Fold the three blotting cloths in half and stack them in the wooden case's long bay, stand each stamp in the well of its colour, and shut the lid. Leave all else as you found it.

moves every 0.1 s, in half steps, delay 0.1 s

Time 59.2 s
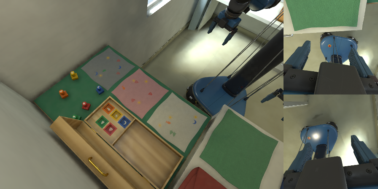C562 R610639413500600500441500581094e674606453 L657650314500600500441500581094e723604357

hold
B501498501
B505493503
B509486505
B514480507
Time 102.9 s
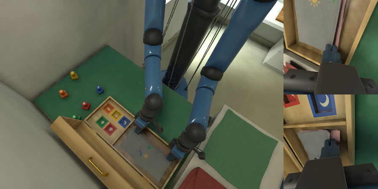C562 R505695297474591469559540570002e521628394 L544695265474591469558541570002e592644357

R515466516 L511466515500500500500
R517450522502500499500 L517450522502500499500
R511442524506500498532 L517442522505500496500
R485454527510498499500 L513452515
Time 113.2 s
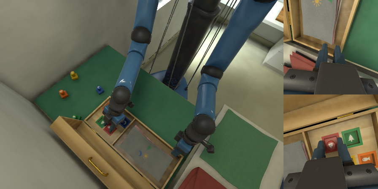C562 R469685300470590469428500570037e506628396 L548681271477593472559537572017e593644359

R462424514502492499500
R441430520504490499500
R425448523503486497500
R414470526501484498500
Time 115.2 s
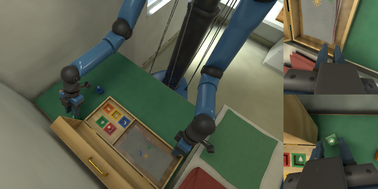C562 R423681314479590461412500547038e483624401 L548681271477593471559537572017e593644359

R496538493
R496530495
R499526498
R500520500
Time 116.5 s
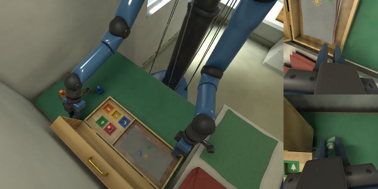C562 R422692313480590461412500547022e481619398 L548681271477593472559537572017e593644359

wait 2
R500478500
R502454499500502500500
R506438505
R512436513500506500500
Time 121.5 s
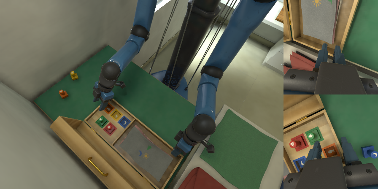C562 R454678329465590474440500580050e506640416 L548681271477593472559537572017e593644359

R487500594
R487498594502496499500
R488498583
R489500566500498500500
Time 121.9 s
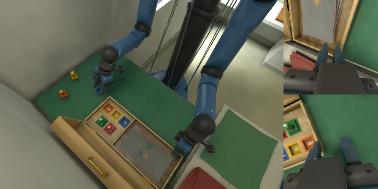C562 R451678350466590473438500578050e510646433 L548681271477593472559537572017e593644359

R492500542
R497500518
hold
hold
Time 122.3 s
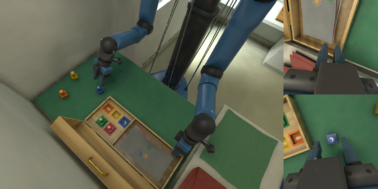C562 R450677360466590472437500578050e513647439 L548681271477593471559537572017e593644359

hold
hold
R498512499
R494526495
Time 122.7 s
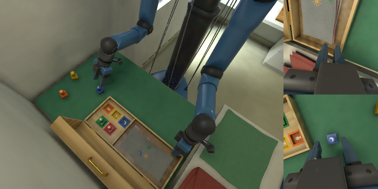C562 R450678359466590472437500578050e513647439 L548681271477593472559537572017e593644359

R494538494
R492542494
R493538496
R495532497
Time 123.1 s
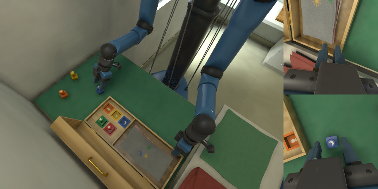C562 R448686358466590473437500578050e512647439 L548681271477593472559537572017e593644359

R497526497
R499522498
R500512500
hold
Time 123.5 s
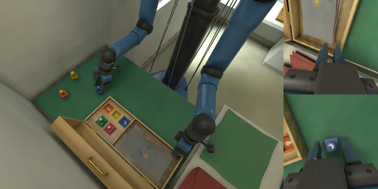C562 R448692358466590473437500578050e512647439 L548681271477593472559537572017e593644359

hold
R500498500500500500460
R500498500502500499460
R500498500500500500460
R500500500500500500460
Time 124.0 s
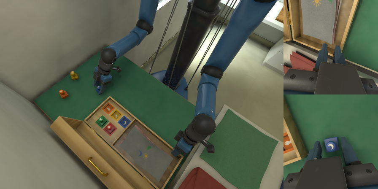C562 R448692358466590473437500578042e512647439 L548681271477593471559537572017e593644359

R500500500500500500473
R500500500
hold
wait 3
R500480500
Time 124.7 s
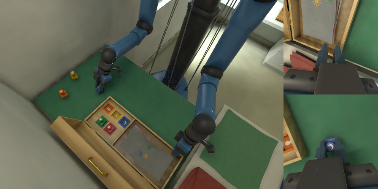C562 R448692358466590473437500578022e512647439 L548681271477593472559537572017e593644359

R500456500
R503440497
R511436488500498500500
R527452467500496500500
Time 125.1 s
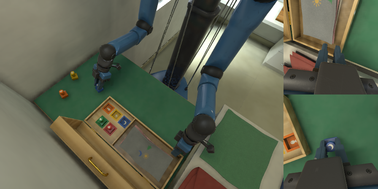C562 R448684357466590473437500578022e512647438 L548681271477593472559537572017e593644359

R544474445502494499500
R555490433502494499500
R559498426500494500500
R563500424498492501500
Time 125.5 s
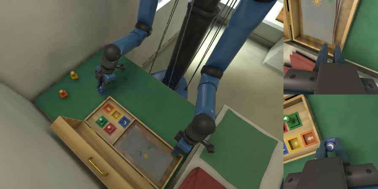C562 R456677347467590472434499575022e511646432 L548681271477593471559537572017e593644359

R563500424498492501500
R563498424499492498500
R563498424499492498500
R563500424500492500500
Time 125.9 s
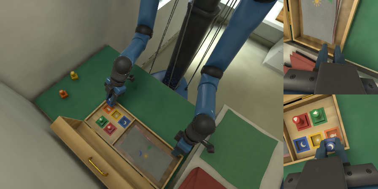C562 R470677330469590470430499572022e511643421 L548681271477593471559537572017e593644359

R561500427500492500500
R553504436498492501500
R543514449498494499500
R527532471499496498500
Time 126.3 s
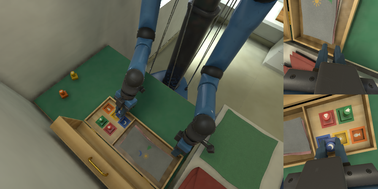C562 R483678313470590469426499568022e514638410 L548681271477593472559537572017e593644359

R509540489
R500528500
hold
R501500502
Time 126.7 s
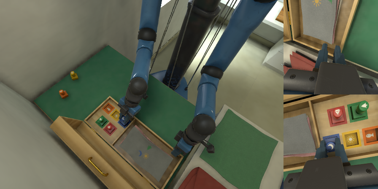C562 R486685309471590468425500566022e514637407 L548681271477593472559537572017e593644359

hold
hold
R500502500503500497500
R498506501508498493500
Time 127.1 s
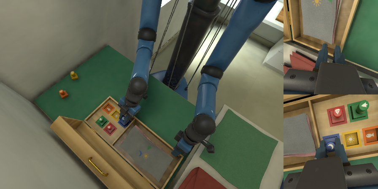C562 R486685309472590468425500566022e514637407 L548681271477593472559537572017e593644359

R498506501510498491500
R500506500508498491500
R500508500505500496500
R500510500
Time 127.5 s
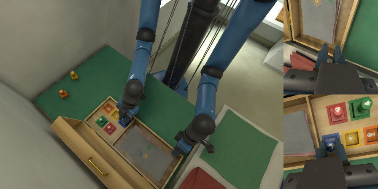C562 R486687309477594474424500565022e513635404 L548681271477593472559537572017e593644359

R500510500
R500510500
R501510502
R501512502
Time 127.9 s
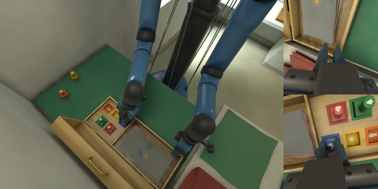C562 R486689309477594474424500566022e513635404 L548681271477593472559537572017e593644359

R501510502
R500498500500500500500
hold
R500500500
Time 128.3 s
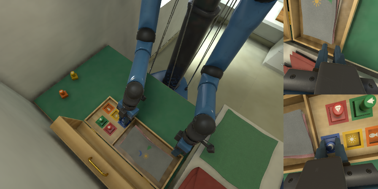C562 R486690309477594473425500566022e513635404 L548681271477593471559537572017e593644359

hold
hold
hold
R500500500502500499510
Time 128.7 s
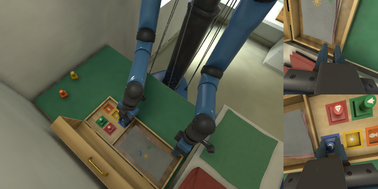C562 R486690309477594474425500566022e513635404 L548681271477593471559537572017e593644359

hold
R501500502
hold
R500498500
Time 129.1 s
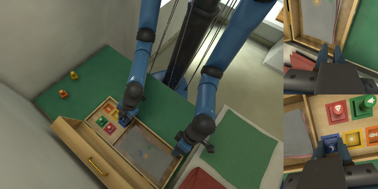C562 R486690309477594474425499566032e513634403 L548681271477593472559537572017e593644359

R500480500
R498458501500500500518
R485450507
R465452517500502500500
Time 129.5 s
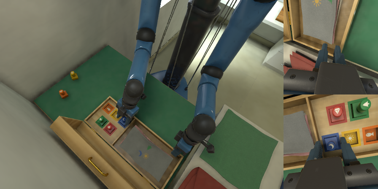C562 R486684310477594474424500566050e513634403 L548681271477593472559537572017e593644359

R436468530498504501500
R412486540499504502500
R403498546499506502500
R401500547499506502500
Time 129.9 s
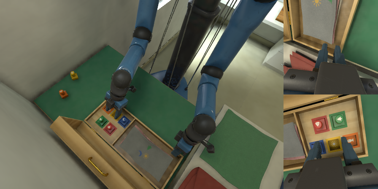C562 R470678317476593474426500568050e508636407 L548681271477593472559537572017e593644359

R403500546497506503500
R403498546497506503500
R403498546499506502500
R401498545499506502500
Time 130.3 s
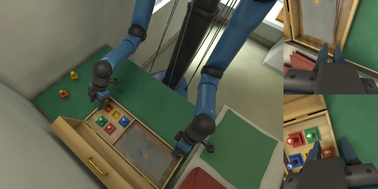C562 R449678327473592473429500571050e502638413 L548681271477593472559537572017e593644359

R401500545499506502500
R401500547499506502500
R403498546497506503500
R403498546497506503500
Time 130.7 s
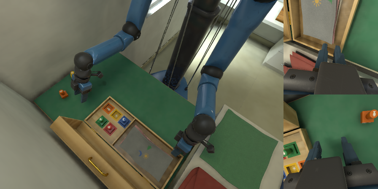C562 R427678338471592473433500574050e494637415 L548681271477593472559537572017e593644359

R403498546499506502500
R403498546499506502500
R417498538499506502500
R438498529499504502500
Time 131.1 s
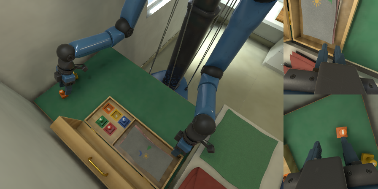C562 R406678348468591473436500577050e484634417 L548681271477593472559537572017e593644359

R465498517
R488498508
hold
hold
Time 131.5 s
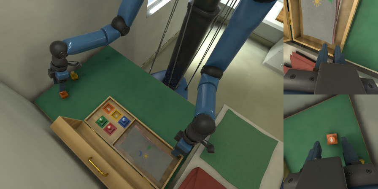C562 R399678351467591473437500577050e480632418 L548681271477593472559537572017e593644359

hold
hold
R499512498
R496526495
R494536494499502502500
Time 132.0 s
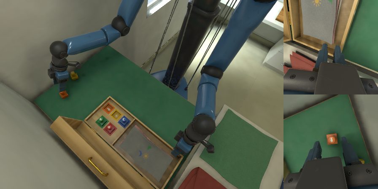C562 R399679351467591473437500577050e480632418 L548681271477593472559537572017e593644359

R492542494
R494540495
R495530497
R498526499
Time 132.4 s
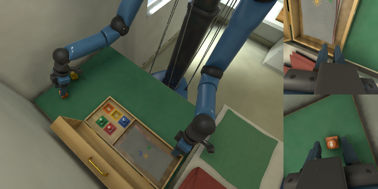C562 R397687350466590473437500578050e479631417 L548681271477593472559537572017e593644359

R498520499
R500512500
hold
hold
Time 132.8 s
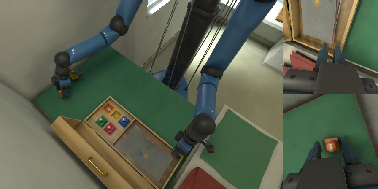C562 R397692349466590473437500578050e478630416 L548681271477593472559537572017e593644359

R500498500500500500460
R500498500500500500460
R500498500500500500460
R500500500500500500460
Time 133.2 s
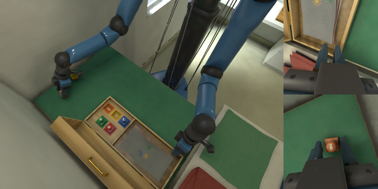C562 R397692349466590473437500578036e478630416 L548681271477593472559537572017e593644359

R500500500500500500471
hold
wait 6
R500476500
R502452499
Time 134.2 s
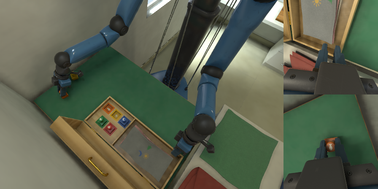C562 R397692349466590473437500578022e478630416 L548681271477593472559537572017e593644359

R508438498
R522436495500498500500
R550454485500494500500
R576478477500492500500
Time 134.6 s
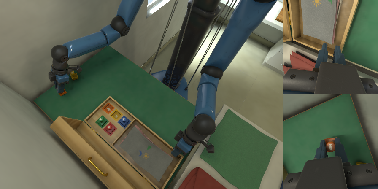C562 R399680349466590472437500578022e480631417 L548681271477593472559537572017e593644359

R594494471500490500500
R601500469500490500500
R603500468500490500500
R601500469500490500500
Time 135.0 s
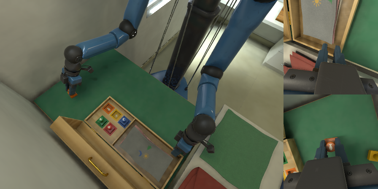C562 R419677342468590470432500573022e491637418 L548681271477593472559537572017e593644359

R601500469499490498500
R601500469499490498500
R604500470500488500500
R599500470500488500500
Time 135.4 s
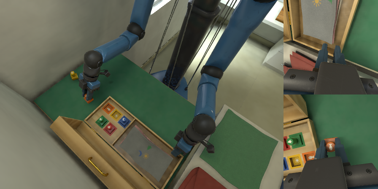C562 R441677335470590468427500568022e501641420 L548681271477593472559537572017e593644359

R592506472499490498500
R576516477499492498500
R546532488
R517542495500498500500
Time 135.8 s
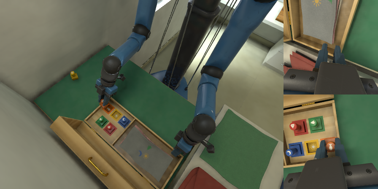C562 R461679329473590466422500562022e508643421 L548681271477593472559537572017e593644359

R502530499
hold
hold
hold
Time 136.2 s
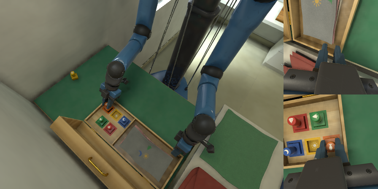C562 R463685328473590466421500561022e509643422 L548681271477593472559537572017e593644359

hold
hold
hold
R500498500
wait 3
R502502499
R502506499
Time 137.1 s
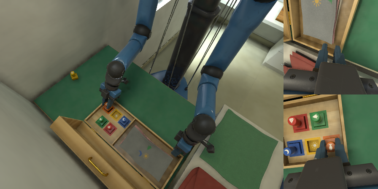C562 R463684328473590465421500561022e509643422 L548681271477593472559537572017e593644359

R500508500
R501510502
R501510502
R501510502
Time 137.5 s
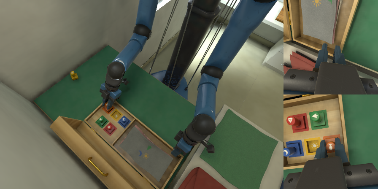C562 R463686328473590465421500561022e509643422 L548681271477593472559537572017e593644359

R500508500
R500508500
R500508500
R501510502
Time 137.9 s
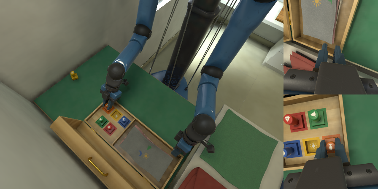C562 R463688328473590465421500561022e509643423 L548681271477593472559537572017e593644359

R501508502
hold
hold
R499500498502500499510
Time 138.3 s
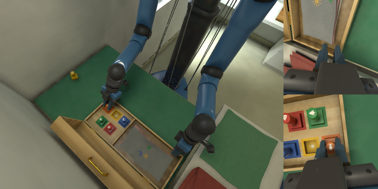C562 R463690329473590465421500561022e509643423 L548681271477593472559537572017e593644359

hold
R502500499500500500500
hold
R501494502
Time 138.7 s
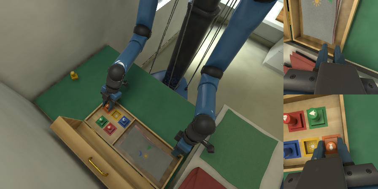C562 R464690328473590466421500561032e509643422 L548681271477593472559537572017e593644359

R500476500
R499460502500500500518
R488450510500502500500
R474452525500506500500
